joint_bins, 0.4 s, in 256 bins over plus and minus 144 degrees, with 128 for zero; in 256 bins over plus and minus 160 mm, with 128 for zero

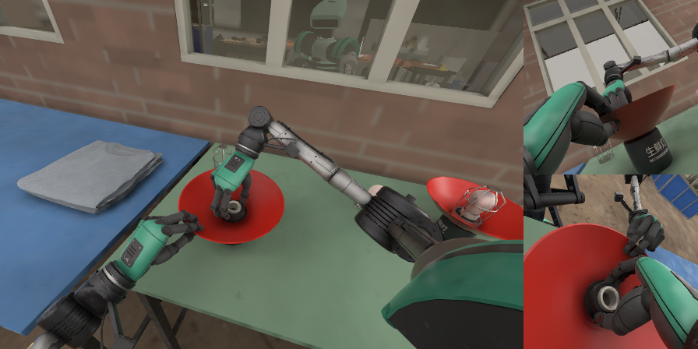R joints 59 44 -36 87 96 -102 -76, 493 -212 102, 1 0 -100, -34 94 0, 49, tips 17 14 125, 23 78 125, 8 79 126, -10 43 56, -22 42 51. L joints 35 32 -56 103 -9 21 54, 458 -106 115, 29 -88 -38, -21 33 -92, 0, tips 14 -43 123, 24 -51 125, 6 -54 124, -10 -43 56, -22 -42 51. Torso joints 205. Base. Head -32 28. Camera 154 -48 488, 66 -46 -60, -52 -85 9

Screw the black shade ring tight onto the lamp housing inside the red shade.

127 129 129 129 128 130 130 91 127 128 128 128 128 128 128 128 128 128 128 128 128 128 128 128 128 128 128 128 128 128 0 128 128 128 128 128 128 128 128 128 128 128 128 128 128 128 128 128 128 128 128 128
